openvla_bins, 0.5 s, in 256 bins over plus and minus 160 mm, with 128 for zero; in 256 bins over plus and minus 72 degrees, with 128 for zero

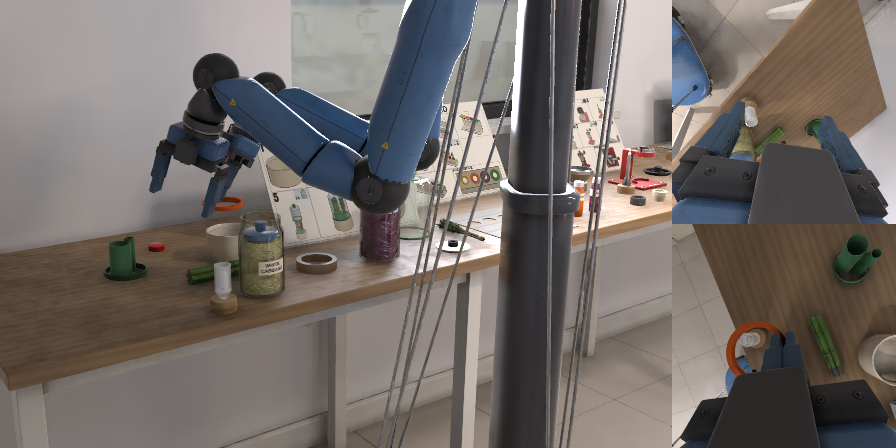R -237 -64 1622, -46 89 6, -37 -25 89, 6. L -266 -47 1412, -32 86 39, -89 -41 19, 94. Base. Camera 597, 0 -96 -27

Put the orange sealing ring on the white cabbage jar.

182 130 166 128 149 135 0 128 128 128 128 128 128 255 128 128 128
